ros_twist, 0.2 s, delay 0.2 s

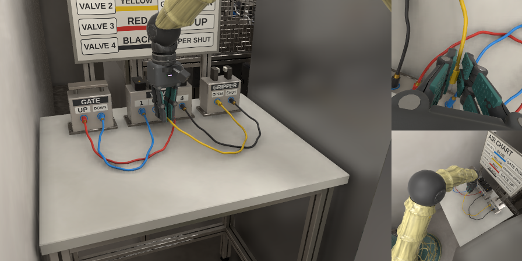R 801 -413 89, 0 1 -100, 52 86 1, 12. Base. Camera 312 386 511, 39 -80 -45, -89 -45 3

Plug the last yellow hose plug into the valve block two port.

twist: {linear: {x: 0.079, y: -0.073, z: -0.035}, angular: {x: 0.00, y: 0.03, z: -0.09}}
gripper: {position: 0.000}
cmd_vel: {linear: {x: 0.000, y: 0.000}, angular: {z: 0.00}}
